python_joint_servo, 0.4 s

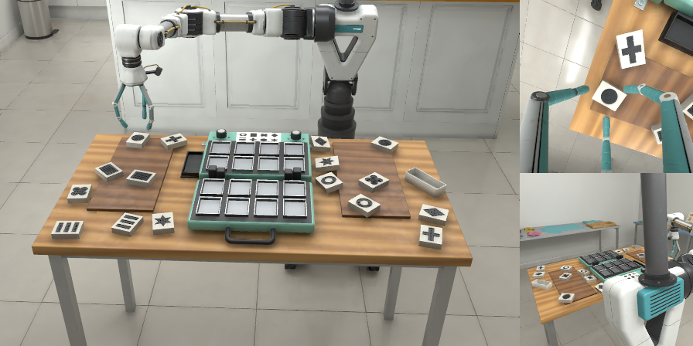R joints 125 80 -104 75 92 -99 3, 519 -710 81, 0 0 -100, 99 -14 0, 77, tips 0 -45 199, 39 22 199, -39 23 200. Torso joints 200. Base. Camera 2240 -232 976, -85 -4 -53, -5 100 0
arm.servo_j([2.175, 1.389, -1.816, 1.304, 1.598, -1.731, 0.047])
arm.gripper.move(0.077)
arm.move_thumb(0.000, -0.045, 0.199)
arm.move_index(0.039, 0.022, 0.199)
arm.move_middle(-0.039, 0.023, 0.200)
torso.move(0.200)
base.move(0.000, 0.000, 0.000)

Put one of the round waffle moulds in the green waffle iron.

arm.servo_j([2.144, 1.393, -1.821, 1.294, 1.596, -1.689, 0.058])
arm.move_index(0.039, 0.023, 0.199)
